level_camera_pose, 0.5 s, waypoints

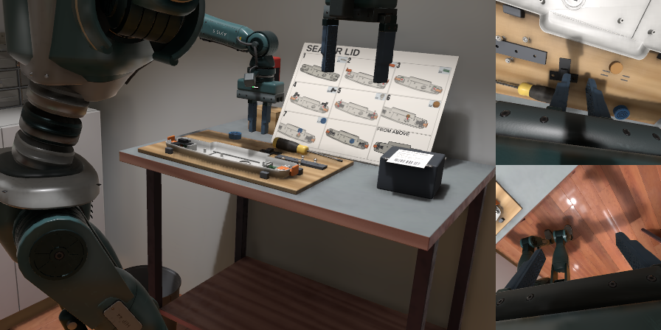R 167 96 828, 0 100 0, 51 0 -86, 110. L 40 308 1305, 0 100 0, -84 0 55, 25. Base. Camera 384, 1 30 95, 100 -4 0
R542524457500600500551500414110 L510577576500600500416500555025 B500500500

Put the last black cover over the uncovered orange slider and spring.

L517581576500600500412500548025
